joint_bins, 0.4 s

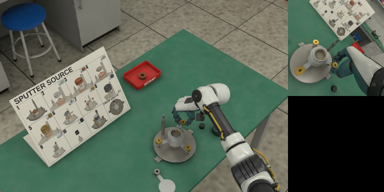R joints 38 38 59 53 -72 -40, 556 -506 82, 0 0 -100, 94 34 0, 16, tips 15 30 124, 24 59 126, 6 62 125, -10 42 57, -22 41 51. Torso joints 392. Base. Camera 35 178 1166, 50 -45 -74, -68 -73 -1

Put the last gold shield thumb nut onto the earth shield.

139 121 109 124 130 113 3 128 128 128 128 128 128 128 128 128 128 128 128 128 128 128 128 128 128 128
